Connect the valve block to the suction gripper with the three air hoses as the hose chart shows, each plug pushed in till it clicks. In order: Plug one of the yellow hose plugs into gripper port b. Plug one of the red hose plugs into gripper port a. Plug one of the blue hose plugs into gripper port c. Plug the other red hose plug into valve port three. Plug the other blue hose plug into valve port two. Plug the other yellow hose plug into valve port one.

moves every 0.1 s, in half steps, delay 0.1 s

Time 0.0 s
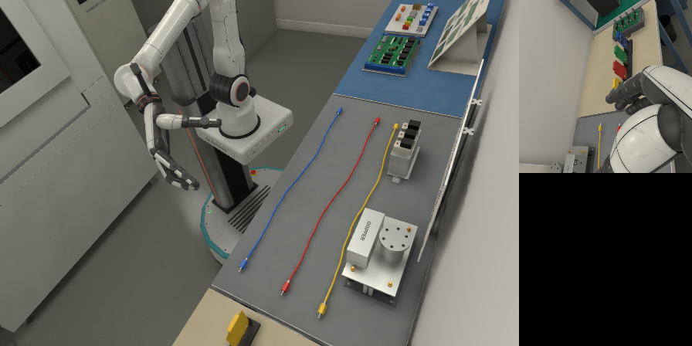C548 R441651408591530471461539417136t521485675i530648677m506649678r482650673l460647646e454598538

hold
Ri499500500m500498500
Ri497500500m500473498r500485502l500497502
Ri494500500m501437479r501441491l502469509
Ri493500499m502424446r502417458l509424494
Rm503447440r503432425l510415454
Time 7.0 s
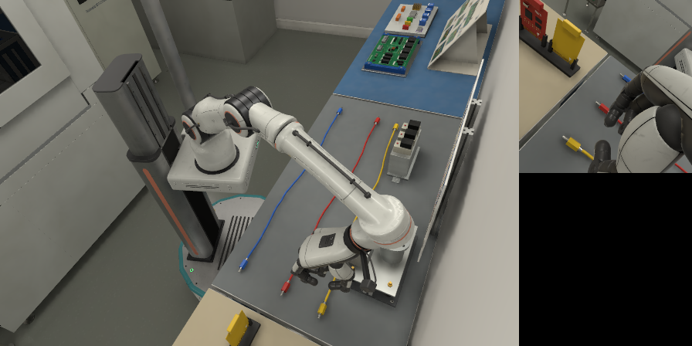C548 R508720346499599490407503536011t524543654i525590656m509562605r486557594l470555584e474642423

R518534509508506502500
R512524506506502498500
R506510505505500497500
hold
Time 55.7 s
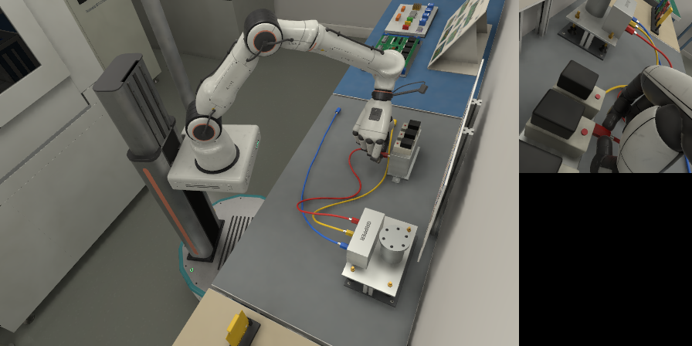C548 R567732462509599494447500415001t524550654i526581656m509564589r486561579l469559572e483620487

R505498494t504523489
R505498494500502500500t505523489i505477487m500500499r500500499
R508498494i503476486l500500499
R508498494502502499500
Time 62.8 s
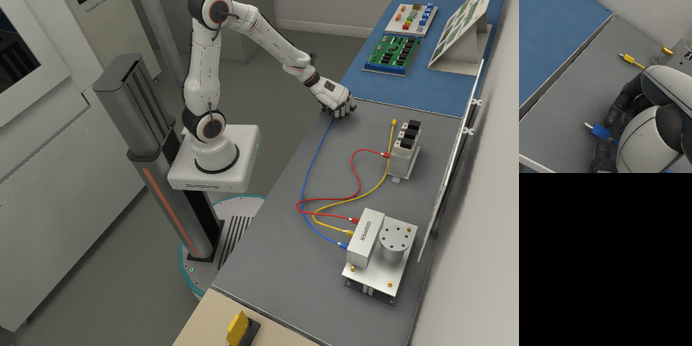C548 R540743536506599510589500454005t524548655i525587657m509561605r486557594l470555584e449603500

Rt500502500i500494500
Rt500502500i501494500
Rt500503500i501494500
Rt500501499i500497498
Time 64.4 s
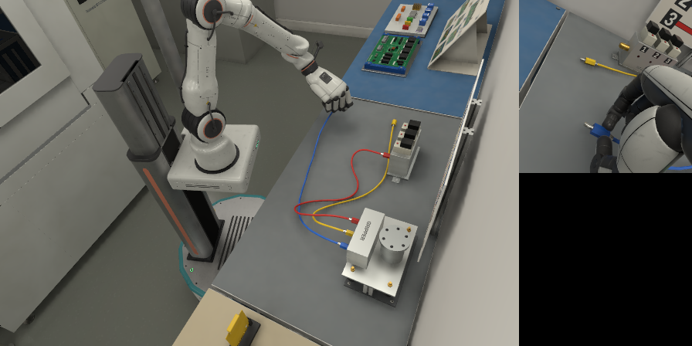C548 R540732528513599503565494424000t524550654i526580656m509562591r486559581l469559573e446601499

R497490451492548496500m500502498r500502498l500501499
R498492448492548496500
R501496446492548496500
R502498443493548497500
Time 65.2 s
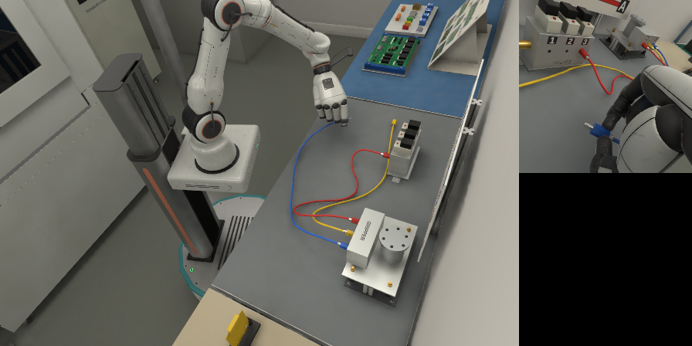C548 R541729505515598484502484401001t524550654i526580656m509564589r486561579l469560572e457606504

R519502433492546496500
R527506430492546496500
R538508428492546496500
R547510434494538495500
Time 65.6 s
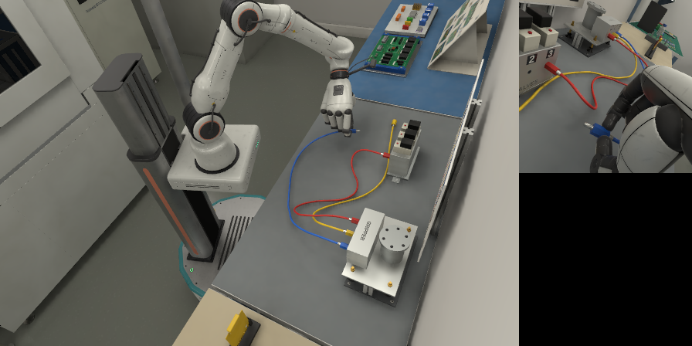C548 R548730488509596474463479410001t524550654i526580656m509564589r486561579l469560572e473615503

R551510443495522496500
R545508459497508499500
R532504476499502498500
R514498488
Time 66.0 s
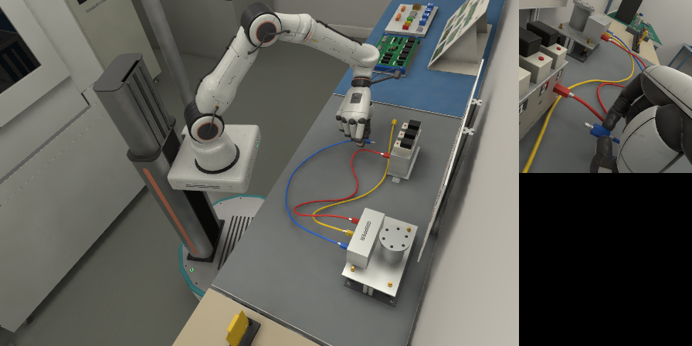C548 R557733479506595471453477415001t524550654i526580656m509564589r486561579l469560572e481621501

R504496495
hold
hold
hold
R510496493502502503500
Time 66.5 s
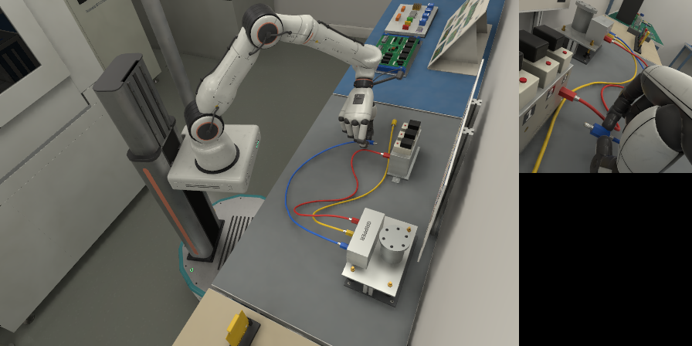C548 R558732478508595471453477415001t524550654i526580656m509564589r486561579l469560572e482622500

R523496487505504507500
R534498479507506510500
R543498475507508510500
R539498475506506508500
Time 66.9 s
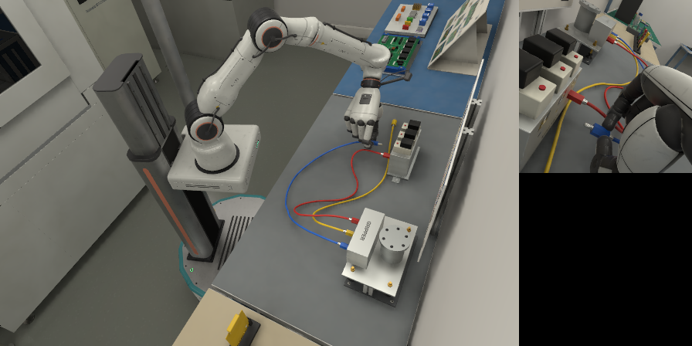C548 R564732475501597474451478416001t524550654i526580656m509564589r486561579l469560572e489629498

R530498479
R520496486500500500500
R513498491
R510498493
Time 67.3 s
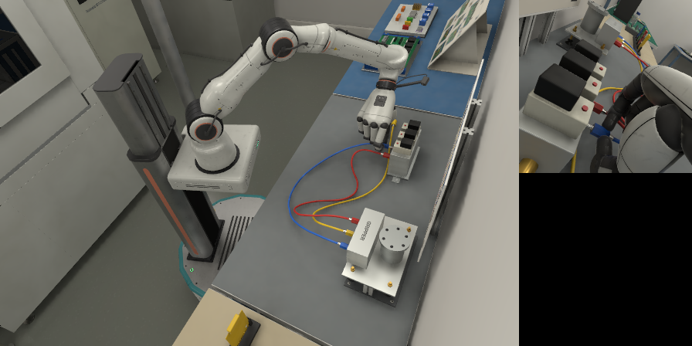C548 R570732472497597476450477417001t524550654i526580656m509564589r486561579l469560572e493633497

R505498494
R502498496
hold
hold
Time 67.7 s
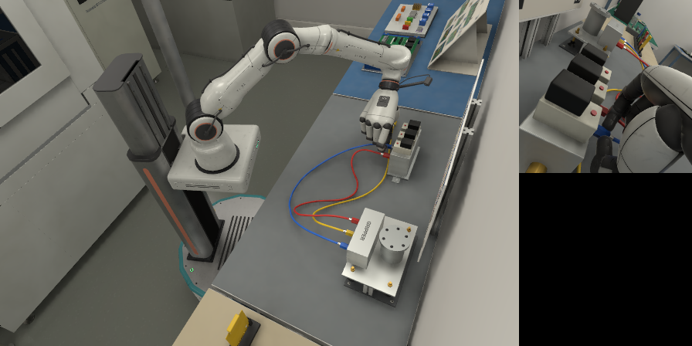C548 R572732471497597475450477416001t524550654i526580656m509564589r486561579l469560572e494634497

R502498496t503513495i502488494
R504498495500502500500t504520490i504481489m500500501r500500501l501499501
R504496495t505523488i505478487r500501500
R505496494502502499500t505524488i505477486
R505498494501502497500m500500499l500500499
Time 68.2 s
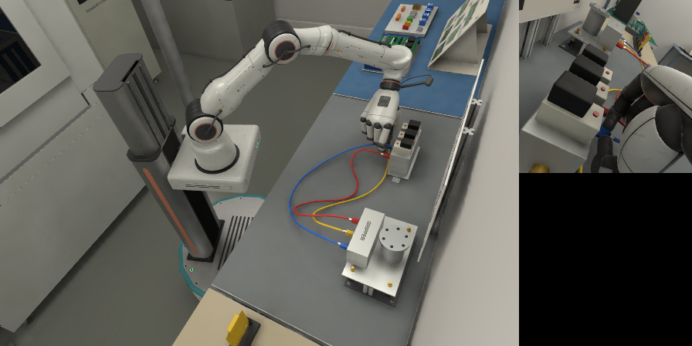C548 R572732471497597475449477417000t524551653i526580656m509564590r486561580l469559573e495635496

R507498493499504498500
R505498494
R505498494500502500500
R507496493500504500500
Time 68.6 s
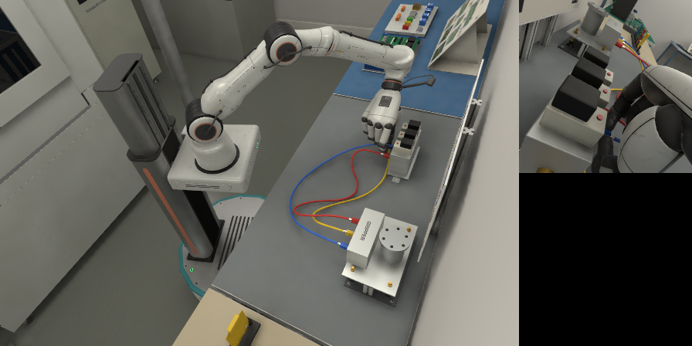C548 R573732470497597475447477418000t523552653i526580656m509564589r486561580l469559572e495636496

R509496492
R510498490500502500500
R512498489501502497500
R514498488501502497500t505522489i505476486
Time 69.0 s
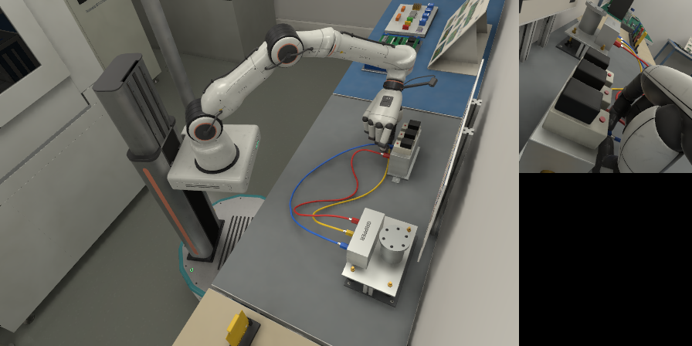C548 R574732470497597475445477420000t522552653i526581656m509564589r486561580l469559572e497638496

R515498487500502500500
R510498490
R510498490500500500500
hold
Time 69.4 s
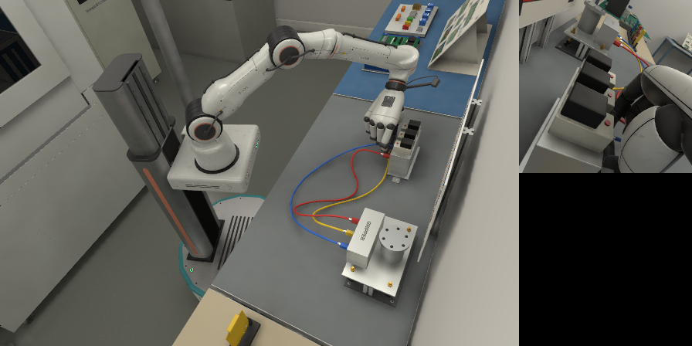C548 R575732470497597475443478421000t521552653i526581657m509564589r486561580l469559572e497639496

hold
R506498491
R504498492501496502500
R503498493501494502500
R501498494501494502500
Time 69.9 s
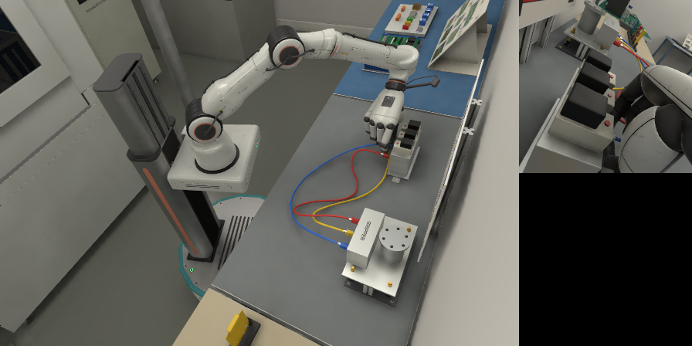C548 R575732470497597475444478420000t521552653i526580657m509564589r486561580l469559572e497638496

R499498496
R499498496501496502500
R498500497
R498500497500496500500
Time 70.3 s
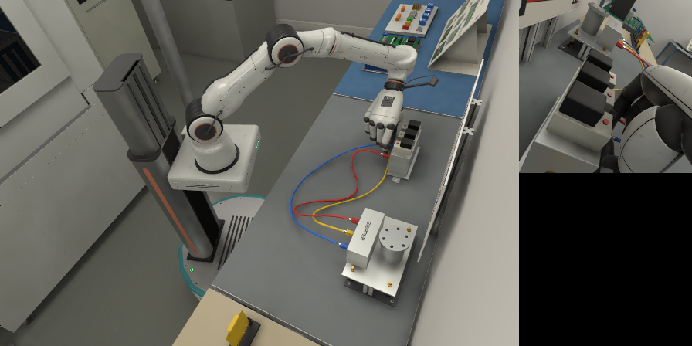C548 R574732470497597475447478418000t522552654i526580657m509564589r486561580l469559572e496637496

R496498498
R494498499501498502500
R494500499501496502500
hold
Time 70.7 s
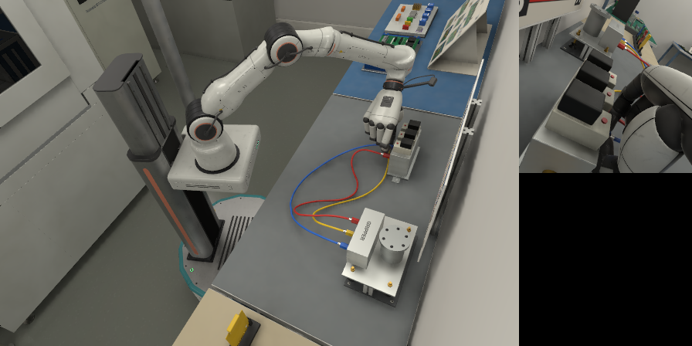C548 R574732470497597475448478418000t523551654i526580657m509564589r486561580l469559572e496636496

hold
R496500501501500502500t503518492i504482490
R497498499t501506497i501493497
Rt500499500i501500500
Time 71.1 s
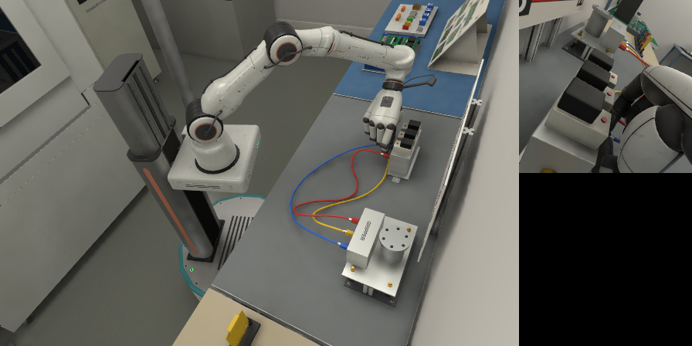C548 R574732470497597475449477417000t523551654i526580657m509564589r486561580l469559572e495636496

R494496499t500499500i500501500
R491482501t500499500i500502500
R487468506499498498500t500499499i500502499
R479460512501492494500t500495499i499507499m500499503r500499502l500499502
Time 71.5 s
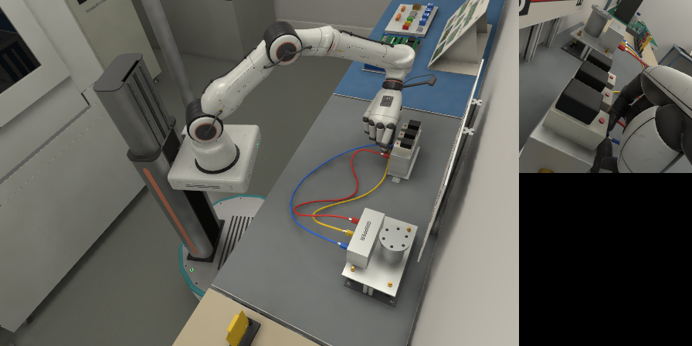C548 R573729470497597476450477417003t523549654i526582657m509564589r486561580l469559572e494633496

R472460519502482492500t501495500i499507499m500499508r500500505
R473468531502466489500i499505500m500497510r500499506l501498507
R478478542503454486500t501499501m500499510r500499504l501499504
R486486546501450487500m500500508r500495506l502497505
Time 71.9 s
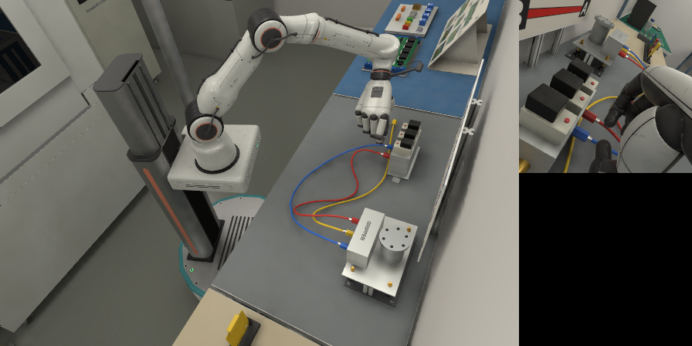C548 R569722476509597478466482408010t524544654i525589656m509561598r486560585l469557577e479618498

R494492548500446490500m500500503r500497507l501498504
R504496548500444493500m500501503r500499506l501498504
R509498545501446494500r500500503
R512502542501446497500r500500502l500500502
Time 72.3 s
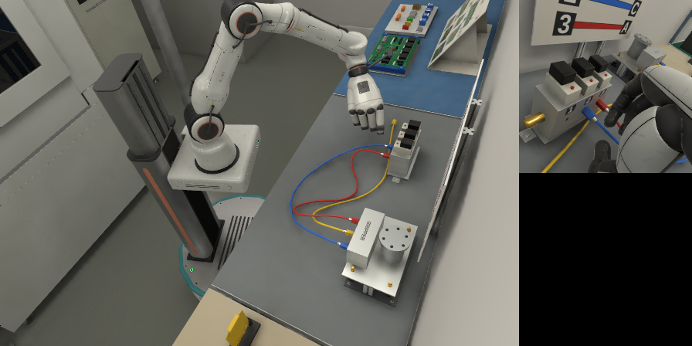C548 R570721487523596485505483402011t524544655i525590656m509562604r486557592l470554582e466609498

R517506542498444501500m500500501l500501502
R520508542499444506500
R523510540498444508500
R527512535500446510500
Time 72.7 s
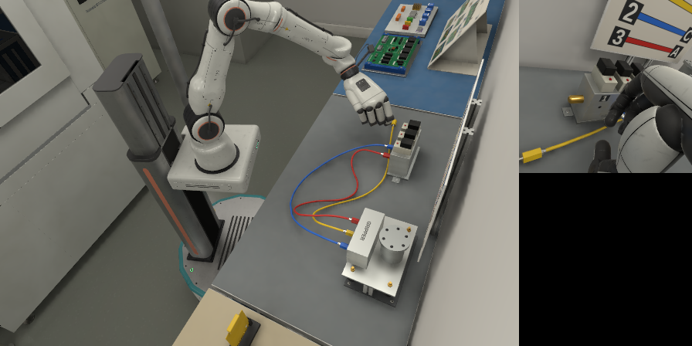C548 R573723497525596493541483410011t524544655i525590656m509562605r486557594l470555584e461607497

R530516533500446514500
R531520527500450517500
R531522520503454518500
R528522512504460517500
